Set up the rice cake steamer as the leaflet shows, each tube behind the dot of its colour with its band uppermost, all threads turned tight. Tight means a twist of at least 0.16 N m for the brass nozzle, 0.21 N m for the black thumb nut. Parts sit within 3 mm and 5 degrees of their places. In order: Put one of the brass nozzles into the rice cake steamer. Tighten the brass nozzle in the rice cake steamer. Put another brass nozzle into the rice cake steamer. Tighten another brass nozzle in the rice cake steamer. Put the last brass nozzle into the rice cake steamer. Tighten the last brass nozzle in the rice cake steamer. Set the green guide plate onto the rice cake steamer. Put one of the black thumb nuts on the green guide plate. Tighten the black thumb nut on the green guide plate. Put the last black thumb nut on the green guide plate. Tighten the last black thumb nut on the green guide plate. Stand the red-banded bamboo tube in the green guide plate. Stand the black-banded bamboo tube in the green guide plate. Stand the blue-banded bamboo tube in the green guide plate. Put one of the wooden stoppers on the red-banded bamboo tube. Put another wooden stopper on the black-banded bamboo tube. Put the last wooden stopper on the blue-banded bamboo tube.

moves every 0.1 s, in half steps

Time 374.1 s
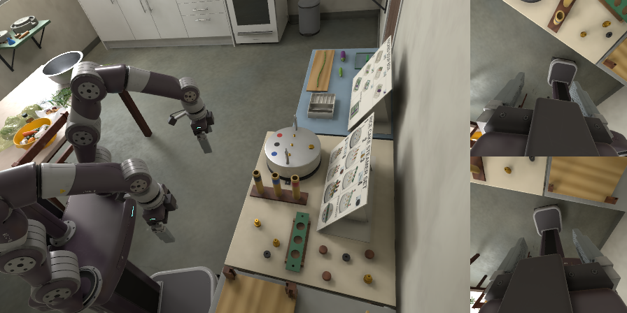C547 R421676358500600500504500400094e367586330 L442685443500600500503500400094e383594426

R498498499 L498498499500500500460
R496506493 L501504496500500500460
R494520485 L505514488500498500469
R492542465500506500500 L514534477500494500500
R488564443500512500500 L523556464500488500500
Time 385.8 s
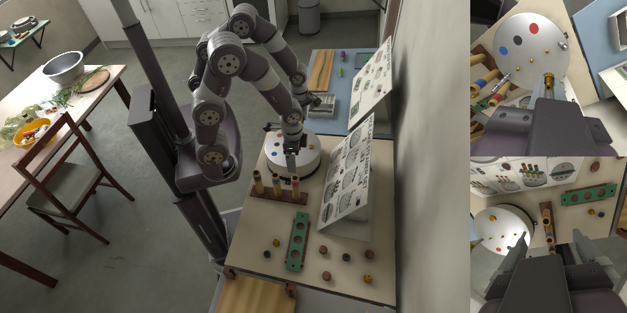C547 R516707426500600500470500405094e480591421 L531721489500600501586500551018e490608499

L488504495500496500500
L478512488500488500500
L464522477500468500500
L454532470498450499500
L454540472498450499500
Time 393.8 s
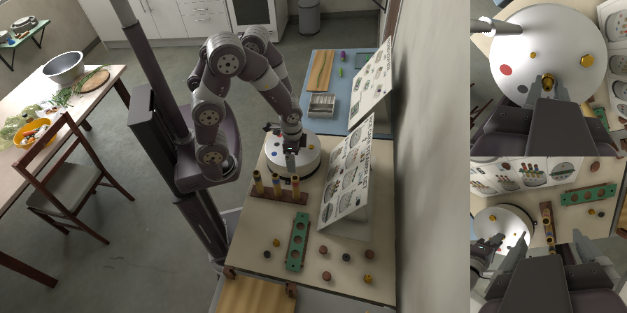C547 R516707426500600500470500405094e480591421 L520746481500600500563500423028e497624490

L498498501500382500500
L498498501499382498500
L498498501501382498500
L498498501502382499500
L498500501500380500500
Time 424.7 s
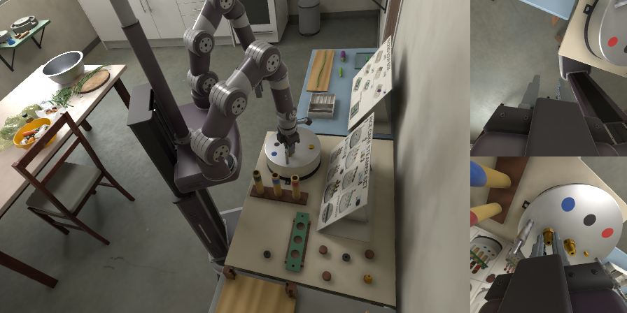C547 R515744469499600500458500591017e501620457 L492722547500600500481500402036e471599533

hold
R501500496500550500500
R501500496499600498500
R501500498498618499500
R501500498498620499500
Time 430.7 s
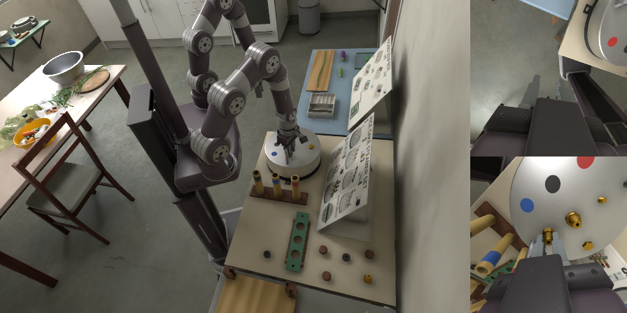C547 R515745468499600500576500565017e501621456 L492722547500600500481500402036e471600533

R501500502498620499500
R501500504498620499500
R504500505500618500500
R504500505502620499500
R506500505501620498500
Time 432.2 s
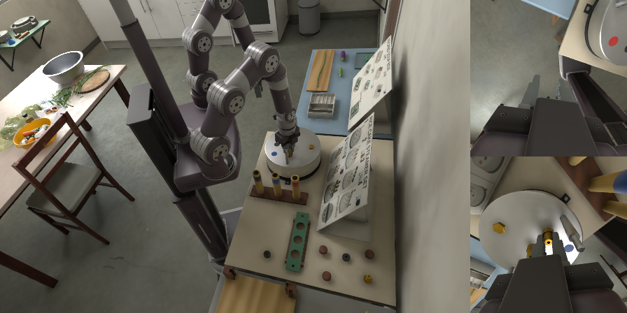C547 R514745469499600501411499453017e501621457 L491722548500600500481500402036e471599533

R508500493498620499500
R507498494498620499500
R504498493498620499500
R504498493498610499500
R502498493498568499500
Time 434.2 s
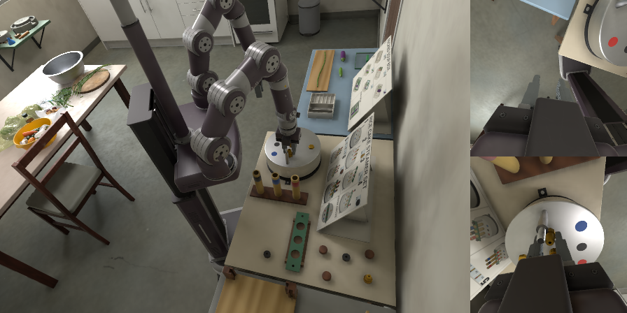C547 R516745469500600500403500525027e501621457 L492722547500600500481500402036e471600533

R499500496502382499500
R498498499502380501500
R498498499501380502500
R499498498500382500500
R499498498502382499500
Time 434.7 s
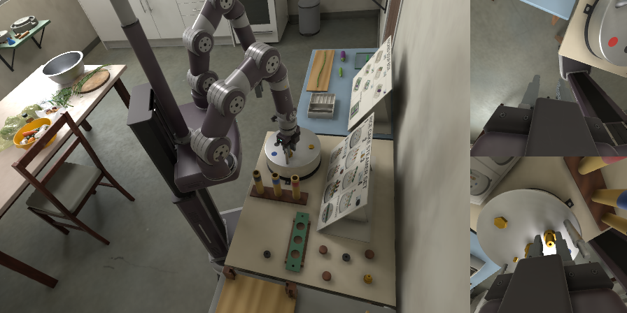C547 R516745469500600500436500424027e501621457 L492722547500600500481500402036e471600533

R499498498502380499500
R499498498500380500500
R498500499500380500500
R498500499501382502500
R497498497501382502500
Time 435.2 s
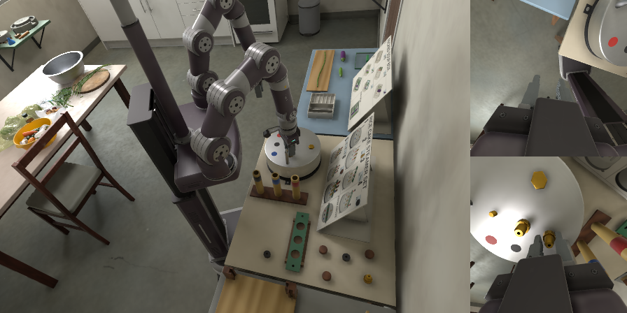C547 R516745469499600500541500409027e501621456 L492722547500600500481500402036e471600533

R499498496500382500500
R499498498502380499500
R498498499502380499500
R498498499500382500500
R499500498500380500500
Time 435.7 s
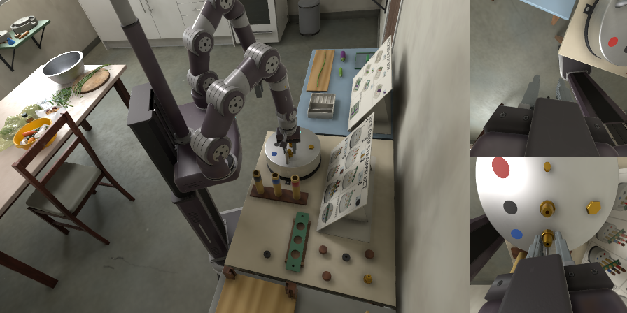C547 R516745469499600500600501498027e500621456 L492722547500600500481500402036e471600533

R499500498500380500500
R499498498502382499500
R498498499502382499500
R497498497500380500500
R499498498500380500500
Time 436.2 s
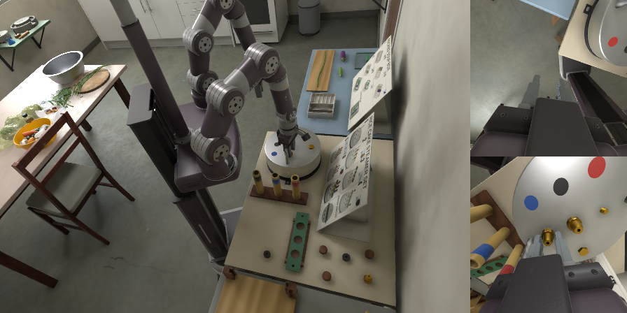C547 R516745469499600500545501589027e500621456 L492722547500600500481500402036e471600533

R499498498502382499500
R499498498502382499500
R498498499500398500472
R498500499500480500500
R497500497500570500500
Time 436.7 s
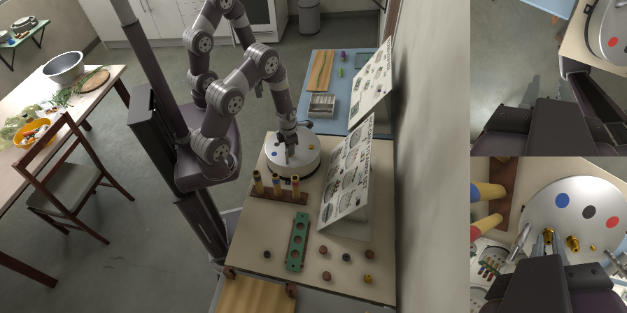C547 R516745469500600500485500599017e500621456 L492722547500600500481500402036e471600533

R498500499500612500500
R498500499500620500500
R498500501500622500500
R498500501500620500500
R499500502500620500500
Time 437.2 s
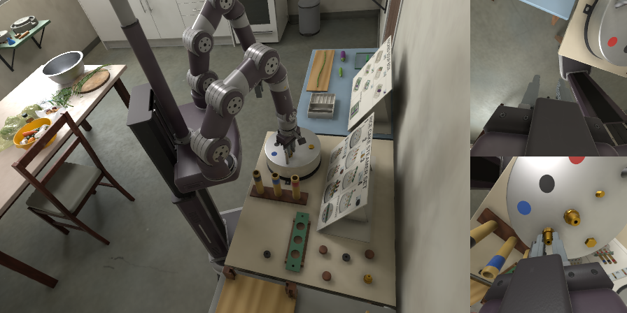C547 R515745468499600500582500557017e500621456 L492722547500600500481500402036e471600533

R501500504498622501500
R501500504498620501500
R504500505499620498500
R504500505499620498500
R506500505501620498500
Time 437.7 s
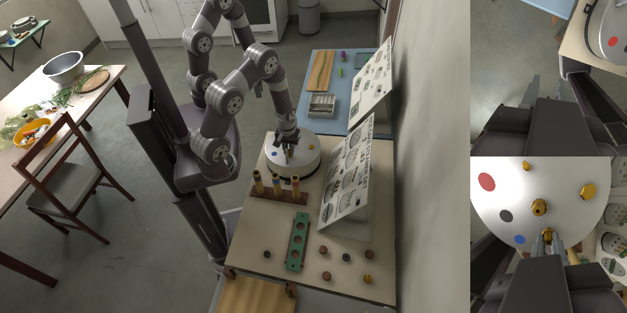C547 R514745468499600499587500450017e500622456 L491722547500600500481500402036e471600533

R507500504501620498500
R507500504501620498500
R509500504501620498500
R511500503499620496500
R511500501499620496500
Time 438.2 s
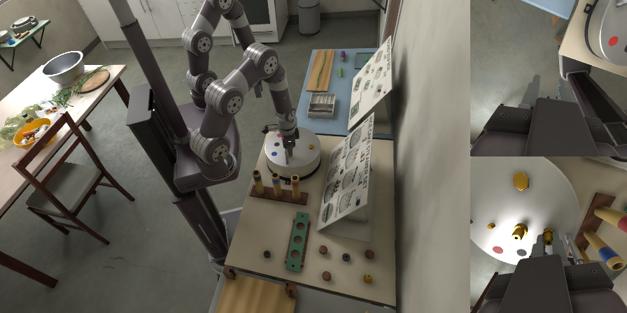C547 R514745469498600499493499400017e500622456 L491722548501600500481500402036e471600534

R510500499501620496500e507498504 Le499500498
R510500499501620496500
R508500498499620498500
R508500498499622498500
R507500496498620499500
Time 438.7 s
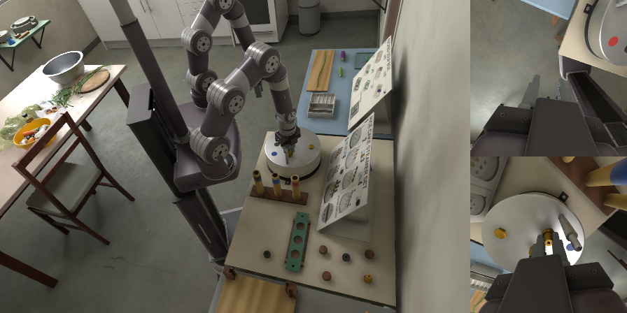C547 R515745469499600500407499463017e501621457 L491722548500600500481500402036e471600533

R507500496498620499500
R505500496498620499500
R505500494498620499500
R505500494498604499510
R503500495499522498500
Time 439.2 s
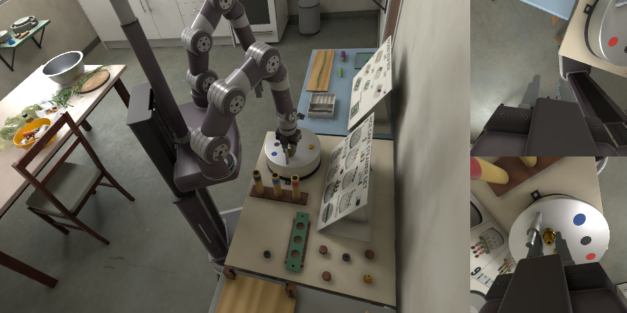C547 R516745469499600500418499557027e502621457 L492722547500600500481500402036e471600533

R501498496499432498500
R499498498500388500500
R498498499500380500500
R498498499502380499500
R498498499502382499500
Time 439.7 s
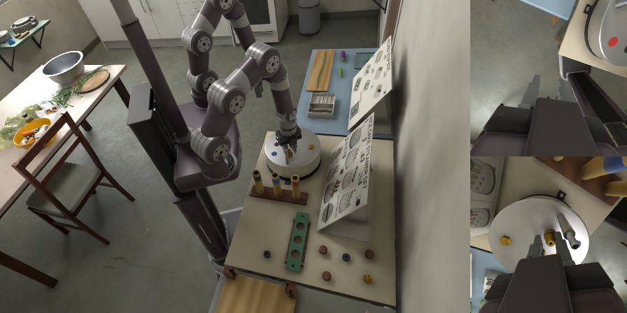C547 R516745469500600500409500459027e501621457 L492722547500600500481500402036e471600533

R498500499500382500500
R499500498500380500500
R499498498501382502500
R499498498501382502500
R498498499502382499500
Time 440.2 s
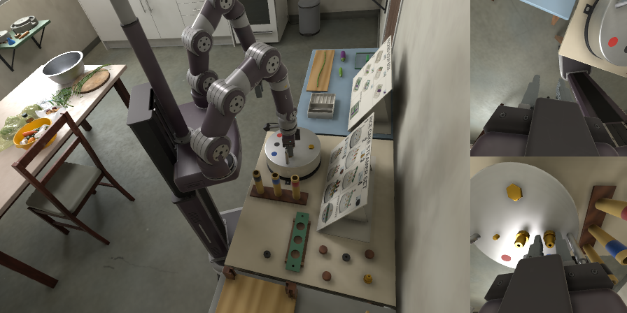C547 R516745469499600500498500400027e501622457 L492722547500600500481500402036e471600533

R497498497502382499500
R497498497500380500500
R499500498500396500472
R499500498500478500500
R499498498500566500500
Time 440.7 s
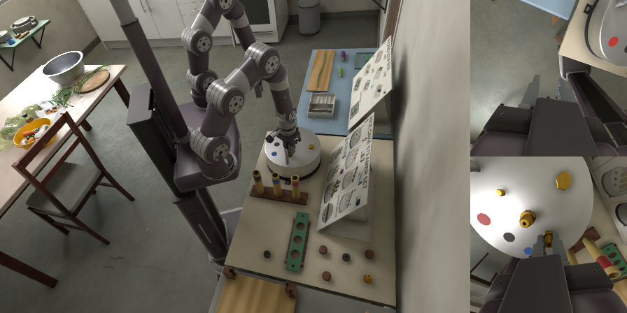C547 R515745469500600500557500418017e501622457 L492722548500600500481500402036e471600533

R501498496500608500500
R499498496498616501500
R499498498498616501500
R499498498499616498500
R500498500499616498500
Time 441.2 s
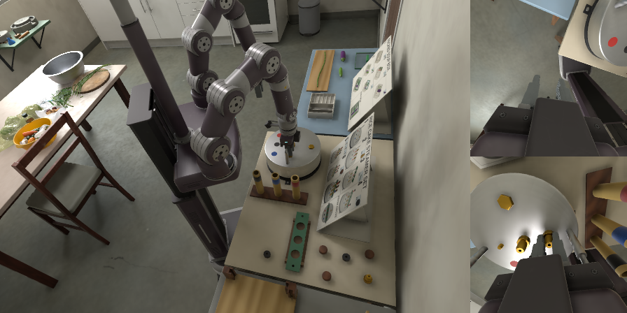C547 R516745468499600500454500411017e501622456 L492722547500600500481500402036e471600533

R500498500499614498500
R501498502499614498500
R501498502499614498500
R501498504500614500500
R503498503500608500500
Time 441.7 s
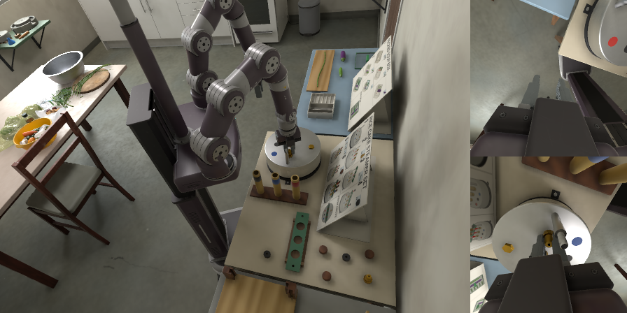C547 R515745468499600500400499496018e501622457 L492722547500600500481500402036e471600533

R505498503499568498500
R505498503501526498500
hold
hold
R504498501499530498500
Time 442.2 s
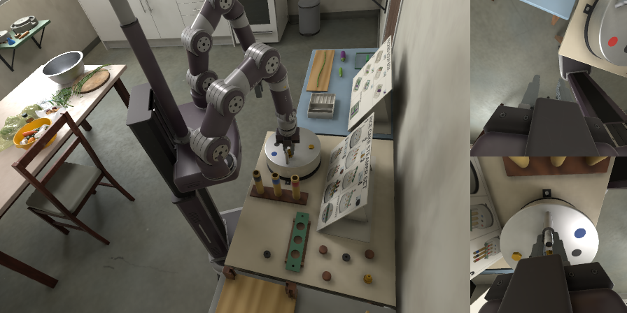C547 R515745468499600500402499520017e501622457 L492722547500600500481500402036e471600533

R504500501499560498500
R504500501501570498500
R504500501501568498500
R504500499500544500500
hold
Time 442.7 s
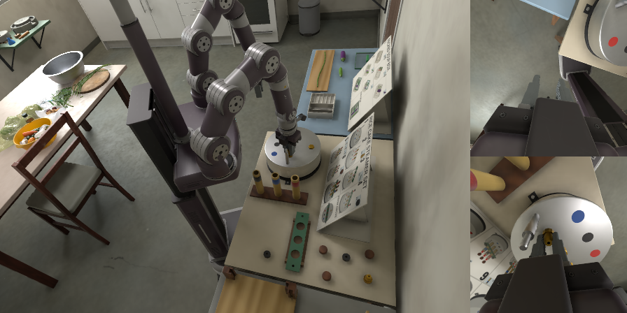C547 R515746469499600500424499565017e501622457 L492722548500600500481500402036e471600533

hold
R499498498500500500500
hold
hold
hold
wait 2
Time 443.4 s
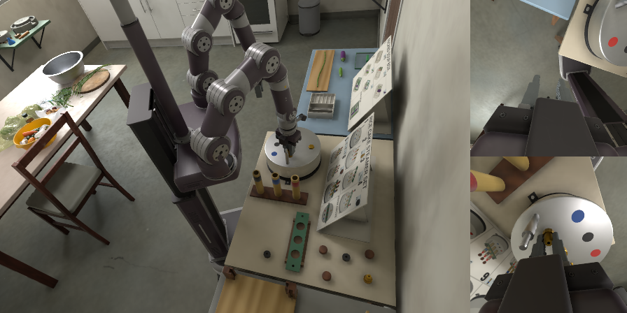C547 R515746469499600500425499566017e501622457 L492722547500600500481500402036e471600533

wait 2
R498498499500500500518
R499498498
R501498496
R501498496501500498500
hold
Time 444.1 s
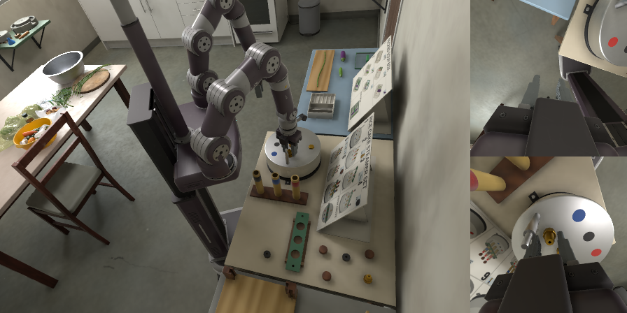C547 R516745469499600500425500566035e501622457 L492722547500600500481500402036e471600533

hold
hold
R499494498
R499486498
R499474498
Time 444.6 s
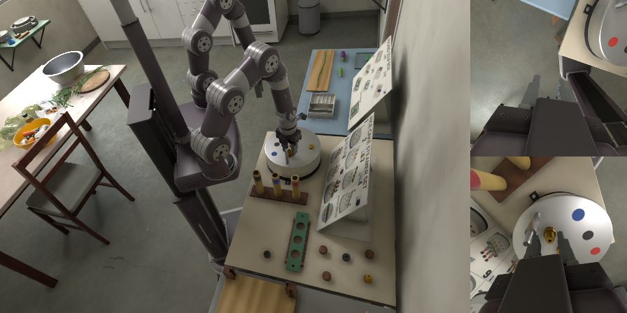C547 R516743469500600500425500566035e500620456 L492722547500600500481500402036e471600533

R501460498
R518454489500496500500
R546458478500488500506
R562468455500476500500
R564476425499464498500
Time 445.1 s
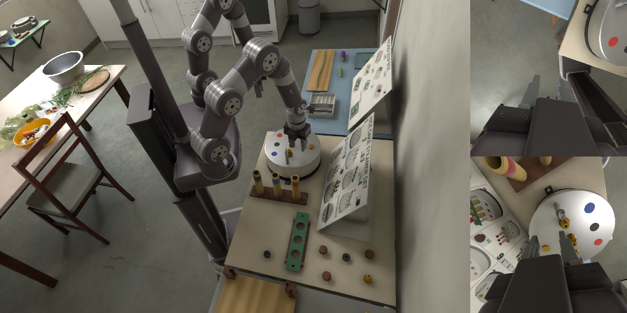C547 R526733462500600500417500555041e501613448 L492722548500600500481500402036e471600533

R547484397499454498500
R525490378499446498500
R503494368499442498500
R492498367498440501500
R488500368498438501500
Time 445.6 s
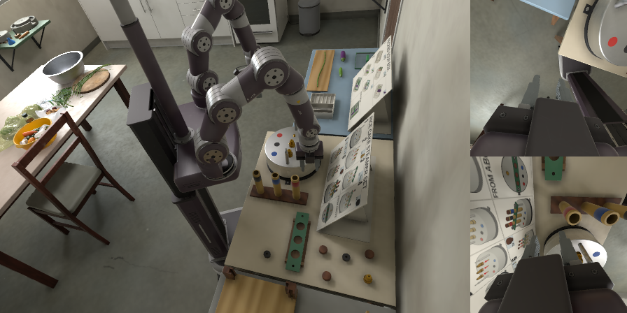C547 R531731429500600502400500506041e505610427 L492722547500600500481500402036e471600533

R487502368498438499500
R488504366498438499500
R490506367496438499500
R497512368496438501500
R503518368496438501500
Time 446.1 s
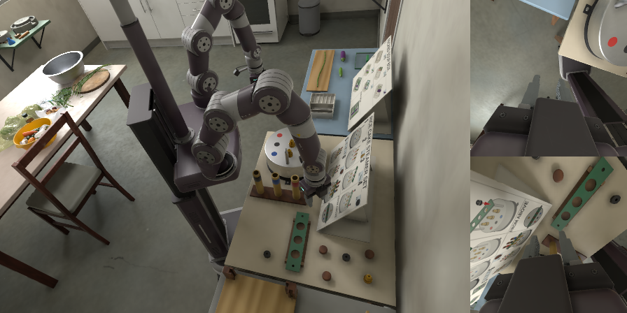C547 R530734393501600502413501450041e505611402 L492722547500600500481500402036e471600533

R514524371498438499500
R526530376498440499500
R539536382496444499500
R550542387496448499500
R563546394496450499500
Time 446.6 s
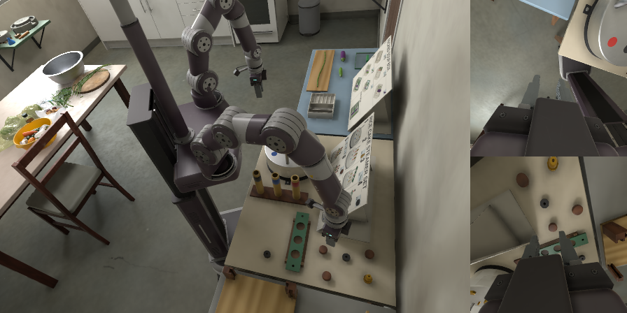C547 R540743361501600502450502413041e508625382 L492722547500600500481500402036e471600533

R571548400498452499500
R574546412498456499500
R573546422498460499500
R563540438496468499500
R548532457497478497500
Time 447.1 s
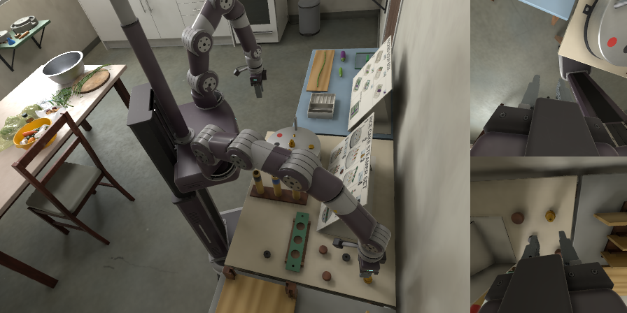C547 R558754342499600501482501402041e515652371 L492722547500600500481500402036e471600533

R530528475497486497500
R514530490
R504526499498498499500
R501518502
R501508502
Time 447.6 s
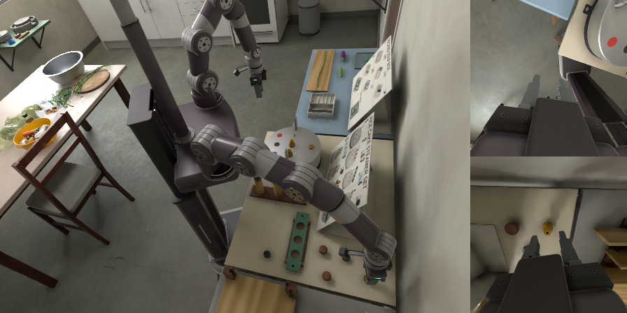C547 R562761338500600500489500401041e515664371 L492722547500600500481500402036e471600533

hold
hold
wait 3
R497498503
R497498505
hold
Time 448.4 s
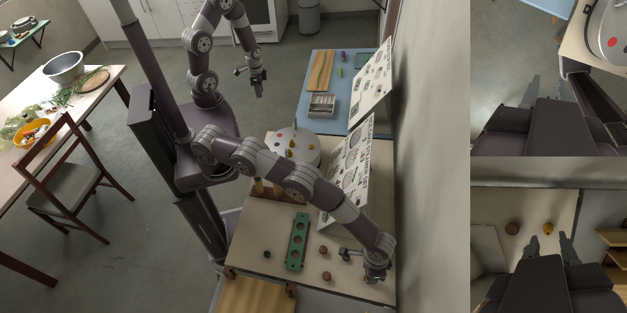C547 R562761339500600500489500401041e516664371 L492722547500600500481500402036e471600533

hold
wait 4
R500506500500498500500
R501518502
R501530502
R500538500
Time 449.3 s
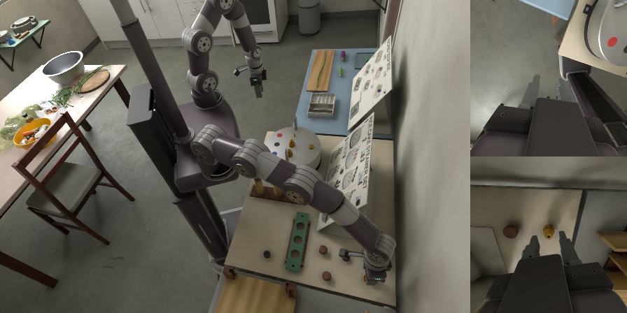C547 R563765339500600500489500401041e516669371 L492722547500600500481500402036e471600533

R500532500
R498522501
hold
hold
hold
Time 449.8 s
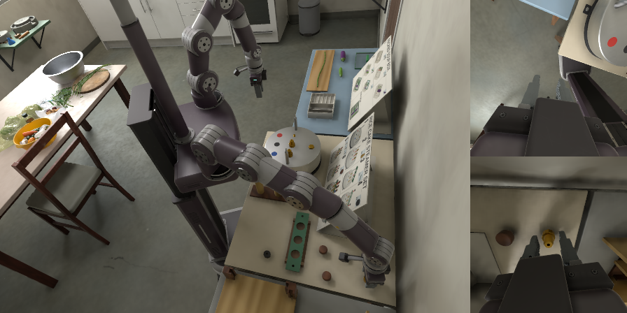C547 R563771339500600500489500401041e515676371 L492722547500600500481500402036e471600533

R499498502500500500460
R499498502500500500460
R498500501498500501467
hold
hold
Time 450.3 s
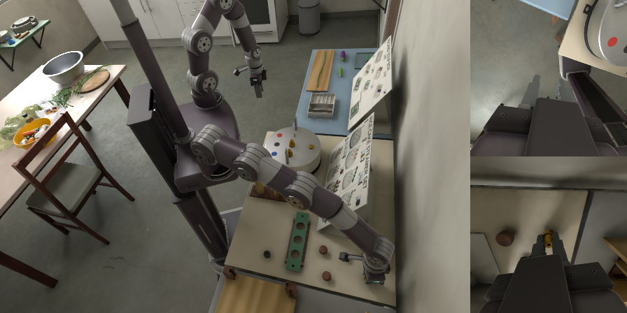C547 R563771339500600500489500401017e515676372 L492722547500600500481500402036e471600533

hold
R498490501
R497480503499498498500
R488472510499490498500
R477468521502482499500
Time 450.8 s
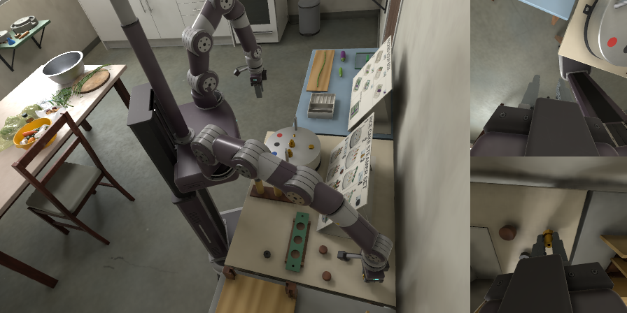C547 R562767340501600499495499400017e516670371 L492722547500600500481500402036e471600533

R461462537502468501500
R447456553501454502500
R433446570501440502500
R422440583501430502500
R421440592502424501500
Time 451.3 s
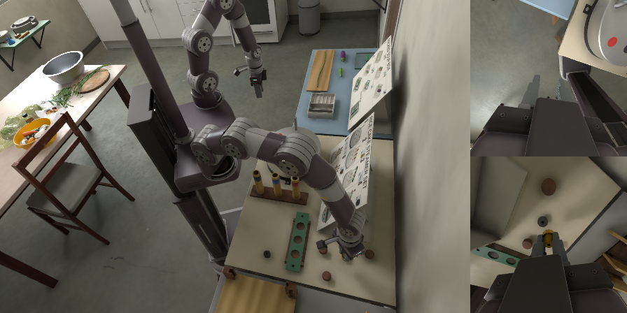C547 R545755357502600499545499411017e513642376 L492722547500600500481500402036e471600533

R424440597502420501500
R432442603501420502500
R442446609501418504500
R455450615501416504500e493436569 Le499500498
R466456620502416501500
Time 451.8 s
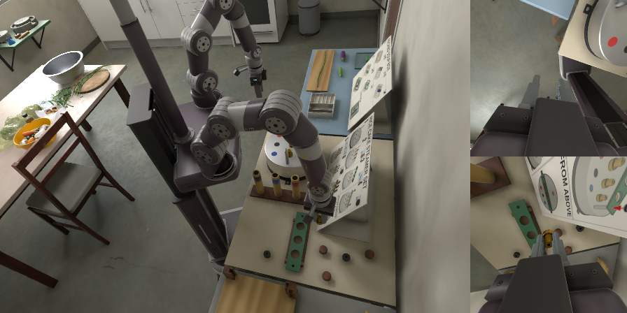C547 R530740386501600499594499466017e508620392 L492722547500600500481500402036e471600533

R480464625502416501500
R490472628502416501500
R499478632502416499500
R503482632502418499500
R505482632502418501500
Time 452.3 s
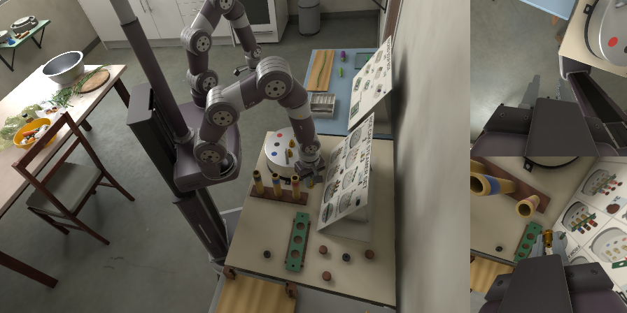C547 R529734420501600499591500542017e507612417 L492722547500600500481500402036e471600533

R505484632502418501500
R503484632502418499500
R499484632502418499500
R495484633502418501500
R493486633502418501500
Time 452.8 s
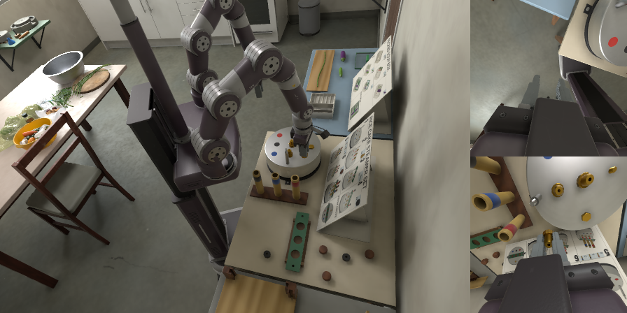C547 R529730456501600499536501593017e502611440 L492722547500600500481500402036e471600533

R489490632502416501500
R486494631502414501500
R483500626502414501500
R482508618502418501500
R484514594502434499500
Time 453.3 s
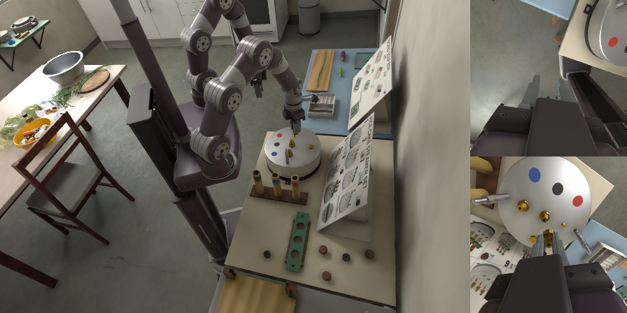C547 R525731489500600499461501592017e496616459 L492722548500600500481500402036e471600533

R489518568504452499500
R492524538504470501500
R496530516502486501500
R499528504
R498524501
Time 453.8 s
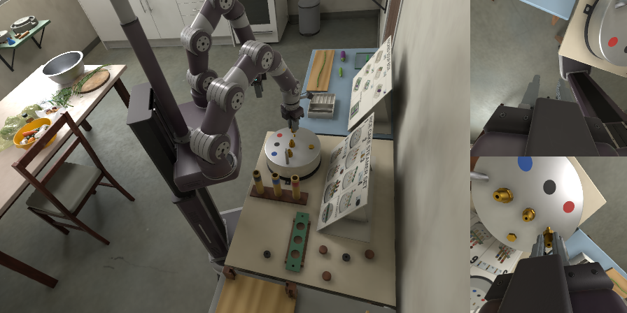C547 R524738496500600500445500583017e496624466 L492722547500600500481500402036e471600533

R498516499
R498508499
hold
hold
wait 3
R499500496
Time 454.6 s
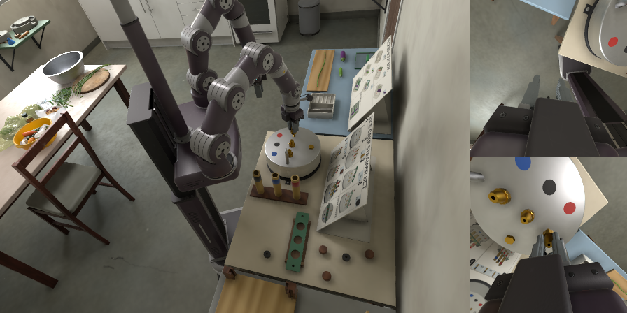C547 R523740496500600500445500583017e497626467 L492722547500600500481500402036e471600533

R498500494
hold
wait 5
R499500498
R500502500
R500504500
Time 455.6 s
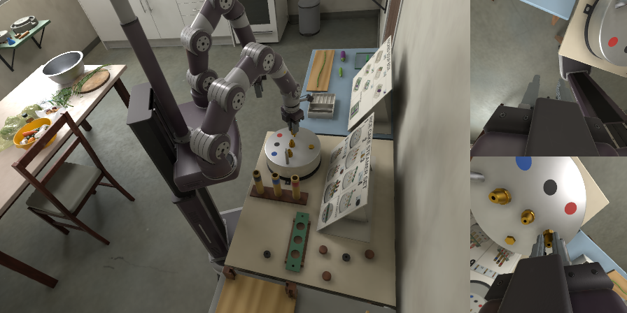C547 R523740496500600500445500583017e497626467 L492722547500600500481500402036e471600533

R500506500
R502508499
R500510500
R499510498
R497508497
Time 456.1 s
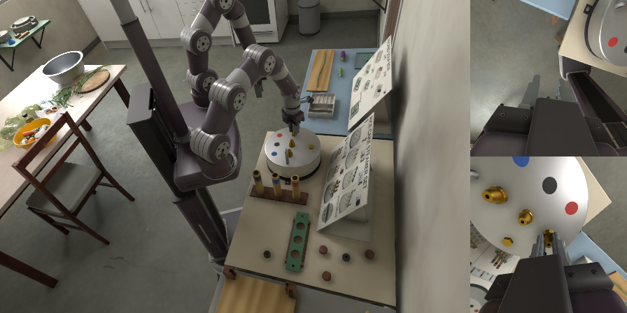C547 R524743496500600500445500583017e498629468 L492722547500600500481500402036e471600533

R498508499
R498508499
R499504498
hold
hold
